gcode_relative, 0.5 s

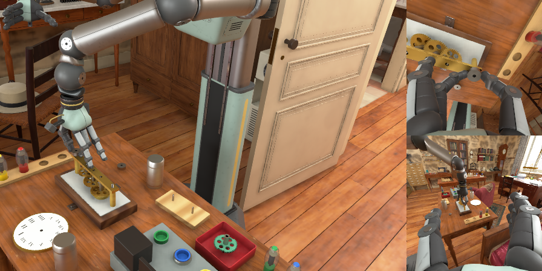R 536 -347 357, 41 91 -7, 91 -40 8, 126, tips 0 -75 145, 23 74 147, 0 74 147, -23 74 147. L 629 84 116, -1 -1 -100, 24 -97 0, 21, tips 0 20 144, 23 -78 145, 0 -18 146, -23 -86 142. Base. Camera 1090 978 791, -64 -57 -52, -71 70 10

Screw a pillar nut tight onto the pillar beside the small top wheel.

T2 G91 G1 X0.6 Y0.6 Z-0.5 A-0.1 B-0.2 C-57.1 S6.4
T2 M100 (thumb) 0.0 2.6 0.9
T2 M100 (middle) 0.0 -5.9 3.4
T2 M100 (ring) 0.0 0.8 0.9
